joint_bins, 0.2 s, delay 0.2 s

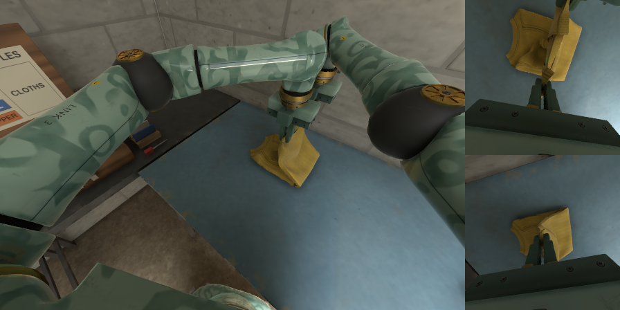R joints 105 -8 -96 11 -123 117 6, 666 -107 978, -3 -3 -100, -44 -90 4, 6. L joints 105 3 -89 71 125 -104 76, 546 -46 979, 7 -9 -99, -43 -90 5, 7. Torso joints 268. Base. Camera 171 19 1300, 63 16 -76, 24 -97 0

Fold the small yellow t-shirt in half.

126 143 133 155 129 120 144 18 126 125 126 127 125 129 129 18 128 128 128 128
